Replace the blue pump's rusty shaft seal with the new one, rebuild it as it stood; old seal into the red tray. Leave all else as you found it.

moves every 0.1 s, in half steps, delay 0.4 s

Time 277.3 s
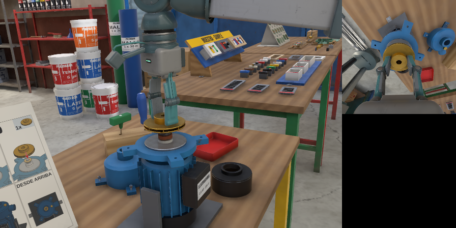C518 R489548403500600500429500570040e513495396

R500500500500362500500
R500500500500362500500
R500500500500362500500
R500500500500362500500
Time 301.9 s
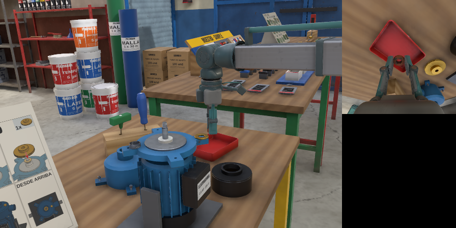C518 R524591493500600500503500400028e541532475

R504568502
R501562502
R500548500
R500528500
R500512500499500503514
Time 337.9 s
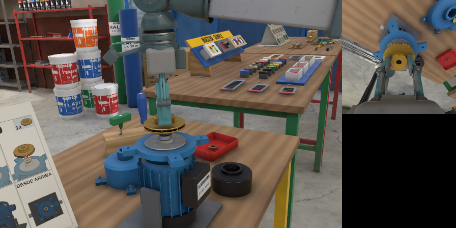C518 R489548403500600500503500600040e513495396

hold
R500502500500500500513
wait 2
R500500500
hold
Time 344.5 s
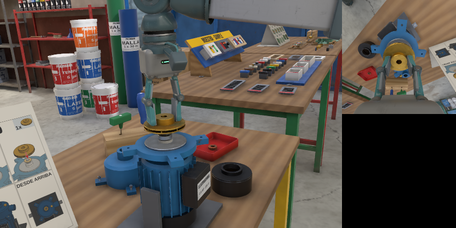C518 R489549403500600500402500482040e513495396

R500500500500648500500
R500500500500640500500
R500500500500626500500
R500500500500596500500
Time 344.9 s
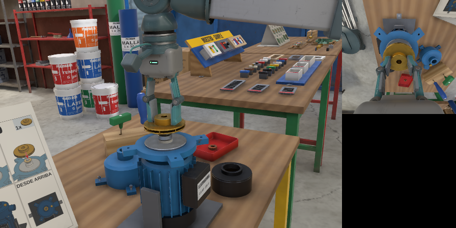C518 R489549403500600500423500564040e513495396

R499500498500558500500
hold
hold
hold
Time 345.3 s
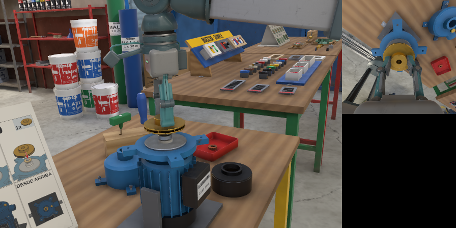C518 R489549403500600500492500600040e513496396

hold
R500500500500500500514
hold
hold
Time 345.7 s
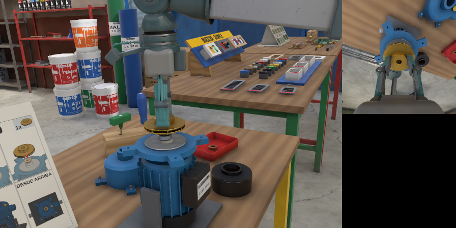C518 R489549403500600500510500600040e513496396

hold
R500500500500494500500
R500500500500466500500
R500500500500430500500
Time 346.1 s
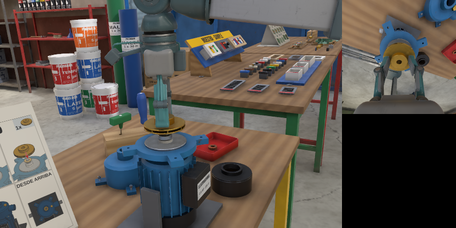C518 R489549403500600500510500600054e513496396

R500500500500396500500
R500500500500372500500
R500500500500360500500
R500500500500354500500
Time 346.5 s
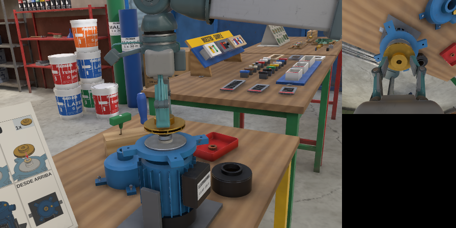C518 R489549403500600500493500600054e513496396

R500500500500352500500
R500500500500350500500
R500500500500352500500
R500500500500352500500
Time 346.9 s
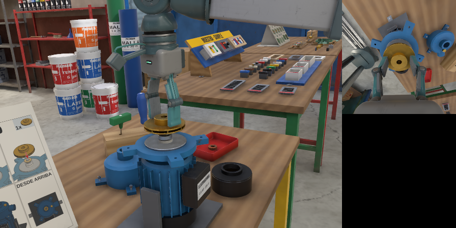C518 R489549403500600500425500566054e513496396

R500500500500352500500
R500500500500352500500
R500500500500352500500
R500500500500352500500
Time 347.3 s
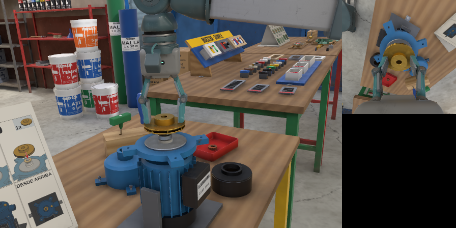C518 R489549403500600500401500484054e513496396

R500500500500350500500
R500500500500350500500
R500500500500352500500
R500500500500352500500
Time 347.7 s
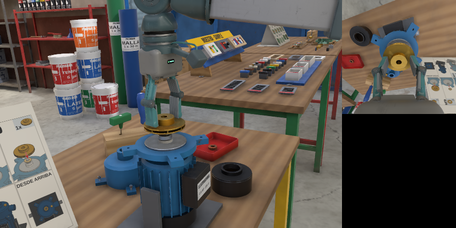C518 R489549403500600500448500414054e513496396

R500500500500352500500
R500500500500352500500
R500500500500352500500
R500500500500352500500
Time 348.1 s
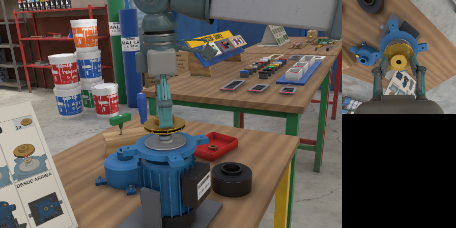C518 R489549403500600500532500405054e513496396

R500500500500352500500
R500500500500352500500
R500500500500350500500
R500498500500354500500
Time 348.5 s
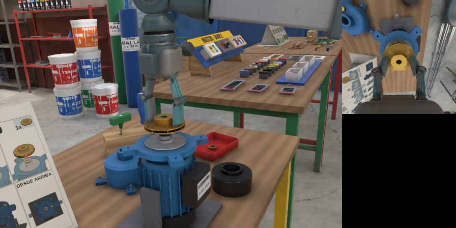C518 R489549403500600500593500464054e513496396

R500498500500366500500
R500500500498386501460
R500500500498424501460
R500500500500460500460
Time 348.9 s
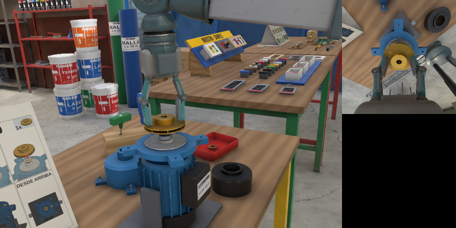C518 R489549403501600500588500548054e513496396

R500500500500486500460
R500500500500496500460
hold
R500500500500506500500
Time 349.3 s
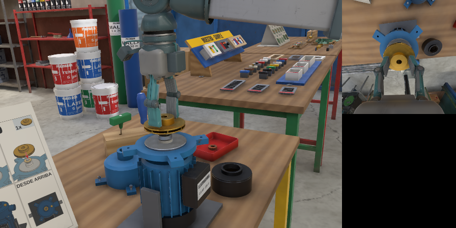C518 R489549403500600500552500585040e513495396

R500500500500534500500
R500500500500570500500
R500500500500606500500
R500500500500628500500
R500500500500640500500
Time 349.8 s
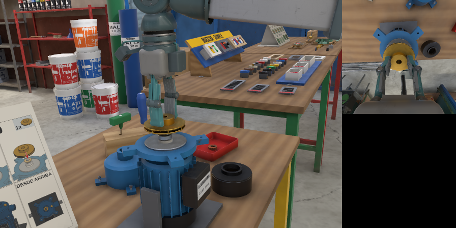C518 R489549403500600500553500585040e513495396

R500500500502646499500
R500500500502648499500
R500500500502648499500
R500500500500648500500
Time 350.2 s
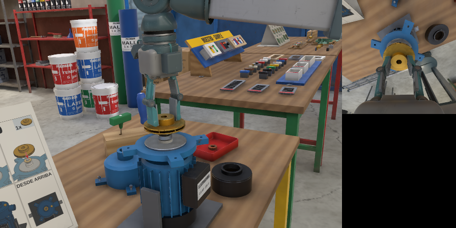C518 R489549403500600500592500539040e513495396

R500500500500648500500
R500500500500648500500
R500500500500648500500
R500500500500650500500
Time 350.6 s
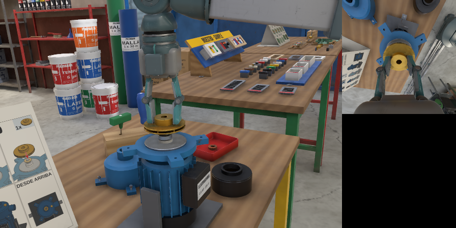C518 R489549403500600500590500456040e513495396

R500500500500650500500
R500500500500648500500
R500500500500648500500
R500500500500648500500
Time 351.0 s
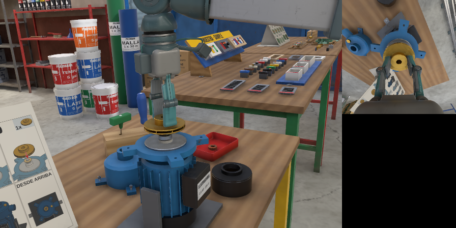C518 R489549403500600500524500403040e513496396

R500500500500648500500
R500500500500648500500
R500500500500648500500
R500500500500648500500
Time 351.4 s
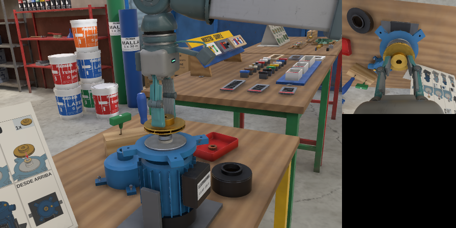C518 R489549403500600500441500419040e513496396

R500500500499650498500
R500500500499650498500
R500500500499648498500
R499500498500648500500
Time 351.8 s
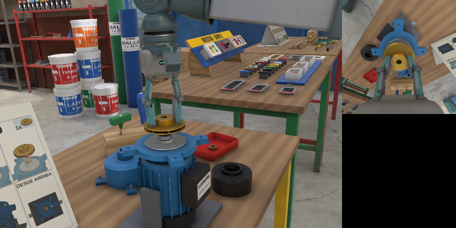C518 R489549403500600500400500493040e513496396

R499500498500646500500
R500500500500634500500
R500500500500614500500
R500500500500576500500
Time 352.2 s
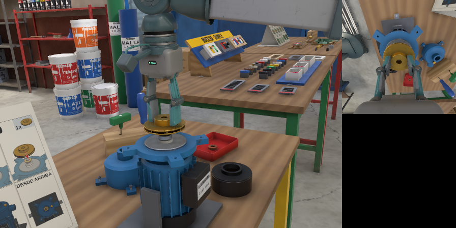C518 R489549403500600500431500572040e513496396

hold
R500500500500514500500
hold
hold
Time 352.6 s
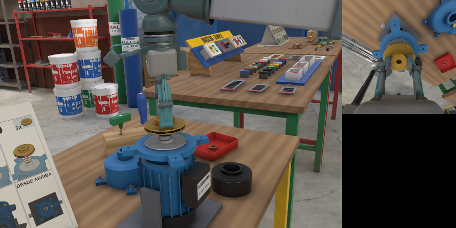C518 R489549403500600500498500600040e513496396

hold
R500500500500500500514
hold
hold
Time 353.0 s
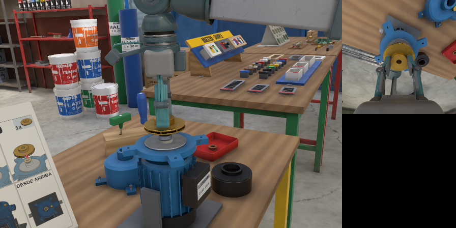C518 R489549403500600500509500600040e513496396

hold
hold
hold
R500500500500482500500
R500500500500450500500
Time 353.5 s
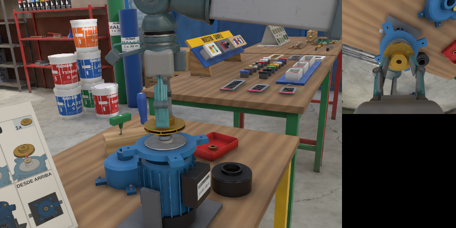C518 R489549403500600500509500600054e513496396

R500500500500412500500
R500500500500382500500
R500500500500364500500
R500500500500356500500
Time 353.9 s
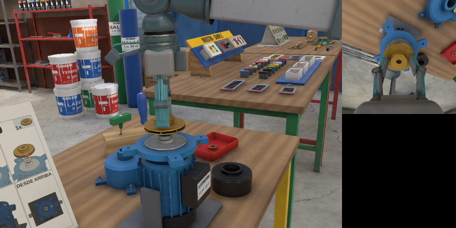C518 R489549403500600500499500600054e513496396

R500500500500352500500
R500500500500352500500
R500500500500352500500
R500500500500352500500
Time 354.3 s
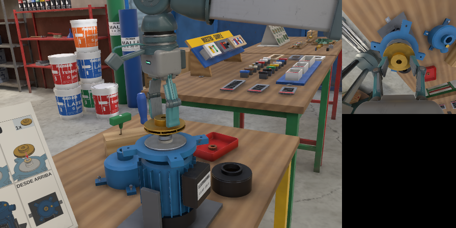C518 R489549403500600500432500573054e513496396

R500500500500352500500
R500500500500352500500
R500500500500352500500
R499500498500352500500
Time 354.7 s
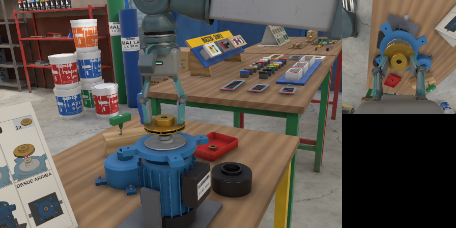C518 R489549403500600500400500495054e513496396

R499500498500352500500
R500500500500352500500
R500500500500350500500
R500500500500350500500
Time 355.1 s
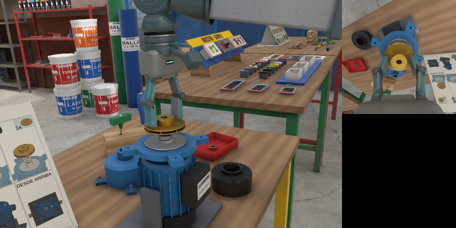C518 R489549403500600500439500420054e513496396

R500500500500352500500
R500500500500352500500
R500500500500352500500
R500500500500352500500
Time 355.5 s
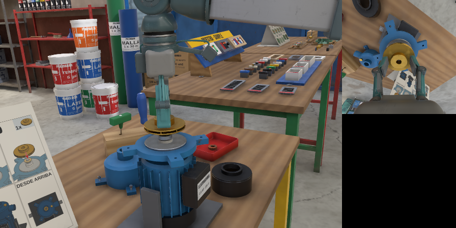C518 R489549403500600500522500403054e513496396

R500500500500352500500
R500500500500352500500
R500500500500352500500
R500500500500352500500
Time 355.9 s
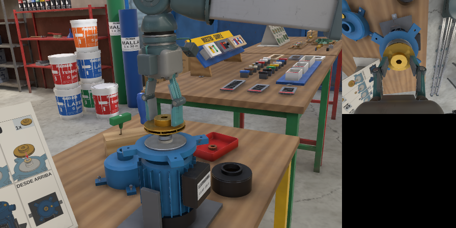C518 R489549403500600500589500454054e513496396

R500500500500358500500
R500500500500372500500
R500500500500404500460
R500500500500444500460
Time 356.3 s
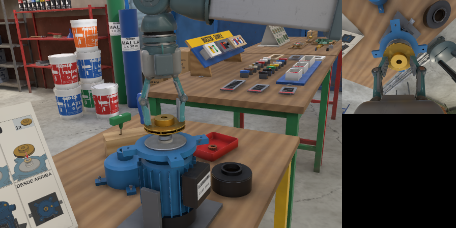C518 R489549403500600500592500538054e513496396

R500500500500476500460
R500500500500492500460
R500500500498498501461
hold
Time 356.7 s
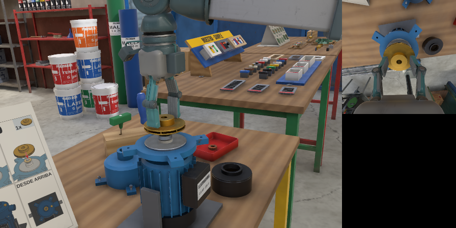C518 R489549403500600500554500584049e513496396

R500500500500518500500
R500500500500552500500
R500500500500588500500
R500500500500618500500
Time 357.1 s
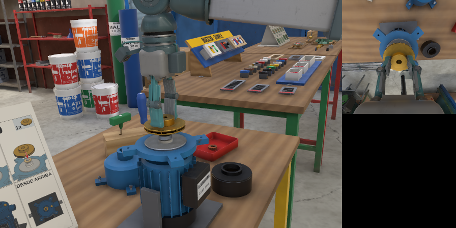C518 R489549403500600500551500586039e513496396

R500500500500636500500
R500500500500644500500
R500500500500648500500
R500500500500648500500
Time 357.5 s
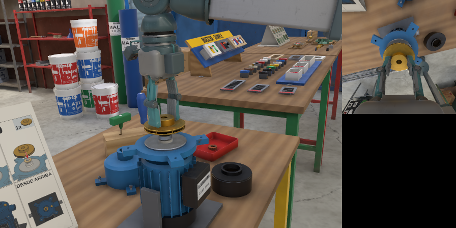C518 R489549403500600500582500558039e513496396

R500500500500648500500
R500500500500648500500
R500500500500648500500
R500500500500648500500
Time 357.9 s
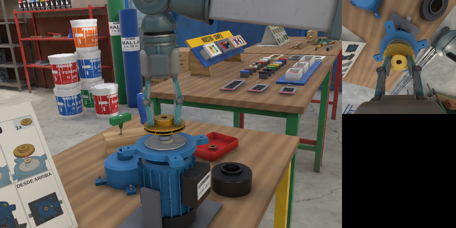C518 R489549403500600500597500476039e513496396

R500500500500650500500
R500500500499650498500
R500500500499648498500
R500500500499648498500
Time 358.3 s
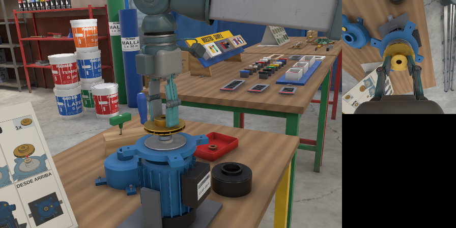C518 R489549403500600500544500410039e513496396

R500500500500648500500
R500500500500648500500
R500500500500648500500
R500500500500648500500
